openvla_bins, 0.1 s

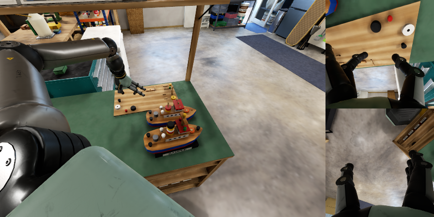R 509 234 234, 0 66 75, -84 -41 36, 126, tips 0 -75 145, 23 74 147, 0 74 147, -23 74 147. L -218 -101 809, 5 51 86, -100 -5 8, 58, tips 0 39 145, 23 -103 129, 0 -36 147, -23 -102 130. Base. Head 33 48. Camera 1511, 0 -66 -75

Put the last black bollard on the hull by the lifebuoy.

128 128 128 128 128 128 255 128 128 128 128 128 128 128 128 128 128 128 128 113 129 137 128 130 130 116 128 128 128 128 128 128 128 128 128 128 128 128 128 128 128 128 128
